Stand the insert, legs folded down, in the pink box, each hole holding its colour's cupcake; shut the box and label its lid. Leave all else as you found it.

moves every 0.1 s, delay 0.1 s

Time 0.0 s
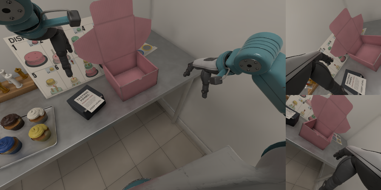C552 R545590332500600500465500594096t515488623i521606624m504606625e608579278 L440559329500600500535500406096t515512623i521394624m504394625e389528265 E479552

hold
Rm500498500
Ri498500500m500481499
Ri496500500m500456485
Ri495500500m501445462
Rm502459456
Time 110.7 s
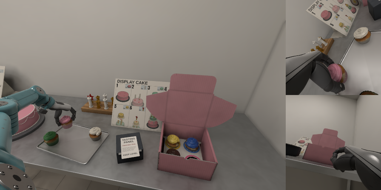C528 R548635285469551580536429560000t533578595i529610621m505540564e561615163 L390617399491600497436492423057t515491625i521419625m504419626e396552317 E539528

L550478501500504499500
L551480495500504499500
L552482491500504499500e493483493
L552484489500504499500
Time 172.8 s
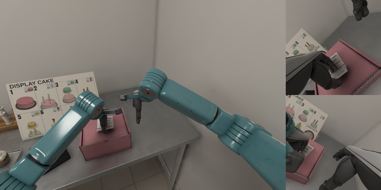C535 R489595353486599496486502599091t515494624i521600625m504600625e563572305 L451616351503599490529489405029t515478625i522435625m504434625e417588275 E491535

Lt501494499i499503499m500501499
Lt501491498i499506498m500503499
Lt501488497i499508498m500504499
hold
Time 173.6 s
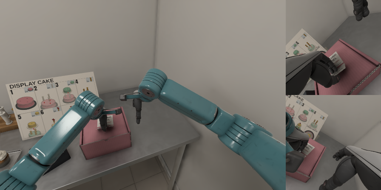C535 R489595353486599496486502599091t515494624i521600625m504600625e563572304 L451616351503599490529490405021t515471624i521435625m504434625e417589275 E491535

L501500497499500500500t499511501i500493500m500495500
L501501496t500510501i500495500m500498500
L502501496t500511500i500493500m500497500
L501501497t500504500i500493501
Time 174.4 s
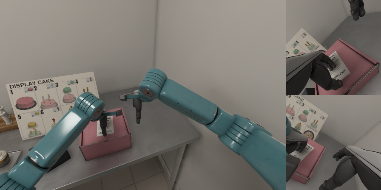C535 R489595353486599496486502599091t515494624i521600625m504600625e563572305 L452616348503599489529489405045t515483625i521423625m504424625e417589274 E491535

L501502495499500500500t500501500i500493500
L502502491
L503501488
L504501486i500501501
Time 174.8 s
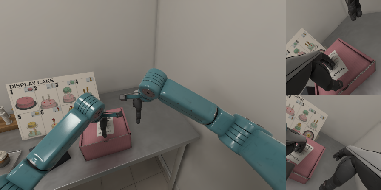C535 R489595353486599496486502599091t515494624i521600625m504600625e563572304 L453616345503599489529489405050t515484625i521415625m504422625e416591272 E491535

L504501486i500503501
L504501486498500499500i500505501
L504501489i500506500
L502501494499500500500i500506500
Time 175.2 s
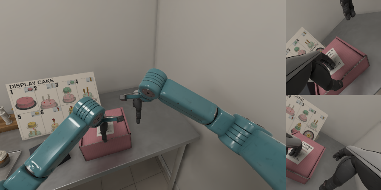C535 R489595353486599496486502599091t515494624i521600625m504600625e563572304 L454615339504599488529487405049t515484625i521419626m504422625e416593270 E491535

Li500505499
hold
hold
L500494501i500499500
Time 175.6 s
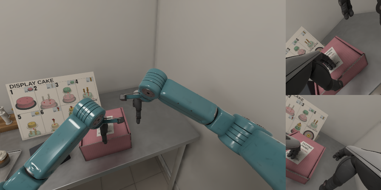C535 R489595353486599496486502599091t515494624i521600625m504600625e563572304 L455616339504599488529487405046t515484625i521424625m504422625e416593270 E491535

L500489503501500500500
L496492514504500501500
L492499526508500502500i500499500
L489503533511500503500
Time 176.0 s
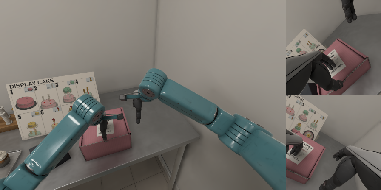C535 R489595353486599496486502599091t515494624i521600625m504600625e563572304 L453613345502600493529493405047t515484625i521423625m504422625e416591272 E491535

L490505531511500503500
L493511520507500502500
L498516508
L500513501
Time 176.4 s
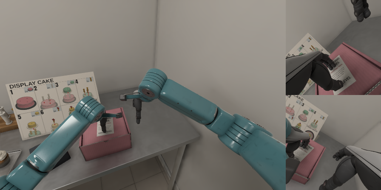C535 R489595353486599496486502599091t515494624i521600625m504600625e563572304 L450617354500600504529504404047t514485625i521423625m504422625e416591272 E491535

L500508499
L500502499t501500500
L499496500
L497494508
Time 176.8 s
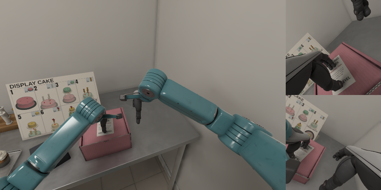C535 R489595353487599495486503599091t515494624i521600625m504600625e563572304 L450616354500600503529503404047t515484624i521422625m504422625e416591272 E491535

L495496515
L496505512
L499512505
L500510500
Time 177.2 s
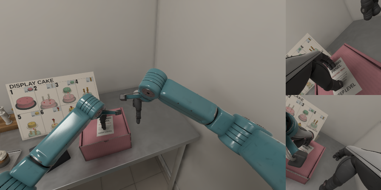C535 R489595353486599496486502599091t515494624i521600625m504600625e563572304 L449616359500600504529504404048t515485624i521423625m504422625e417589274 E491535

hold
L500502499
L500496500
L497494508
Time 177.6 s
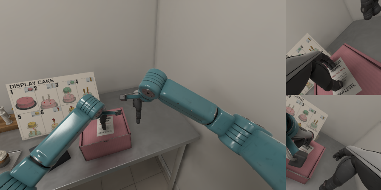C535 R489595353487599496486503599091t515494624i521600625m504600625e563572304 L449616358499600503529503404048t515484624i521422625m504422625e417589274 E491535

L496496514
L497505511
L499512505e499500500
L499510501
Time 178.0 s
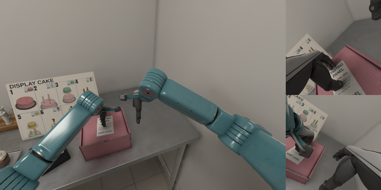C535 R489595353486599496486502599091t515494624i521600625m504600625e563572305 L448616363500600504529504404048t515485624i521422625m504422625e418587276 E491535

L499509499
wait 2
Lm500499501
Lt501499500
hold
L499501499
L499487499
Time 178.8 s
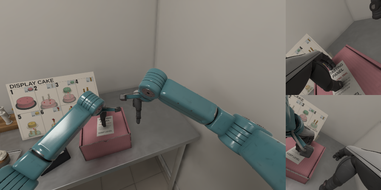C535 R489595353486599496486502599091t515494624i521600625m504600625e563572305 L448616363500600503529503404048t515485624i521422625m504422625e418586277 E491535

L493473494502500501500m500500501
L484465483505500502500
L477467474507500503500m500501500
L474468472508500503500
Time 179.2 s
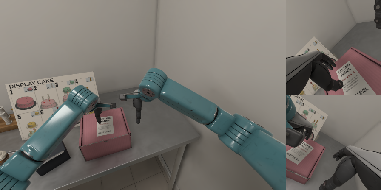C535 R489595353486599496486502599091t515494624i521600625m504600625e563572305 L442604357497599510529510405047t515484624i521422625m504422626e410586274 E491535

L474468472508500502500
L475468471508500502500
L475468471508500503500e470496482
L474468472508500503500
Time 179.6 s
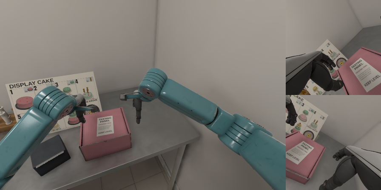C535 R489595353486599496486502599091t515494624i521600625m504600625e563572304 L431590345494597522528523407047t515484624i521422625m504422626e398587266 E491535

L480475478506499502500
L490488489503499501500
hold
hold
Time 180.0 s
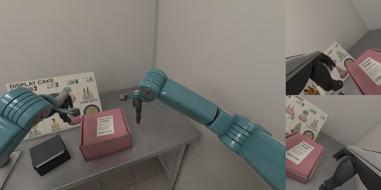C535 R489595353486599496486502599091t515494624i521600625m504600625e563572304 L425583340492596528528529409047t515484624i521422625m504422626e392586262 E491535

hold
hold
hold
hold
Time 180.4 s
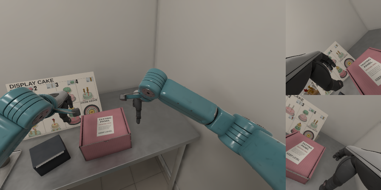C535 R489595353486599496486502599091t515494624i521600625m504600625e563572304 L425583340492596528528529409047t515484624i521422625m504422626e392586262 E491535

hold
hold
hold
hold
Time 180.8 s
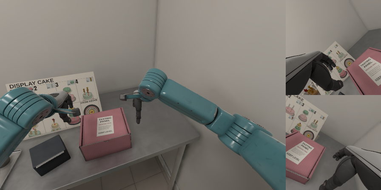C535 R489595353486599496486502599091t515494624i521600625m504600625e563572304 L425583340492596528528529409047t515484624i521422625m504422626e392586262 E491535

done
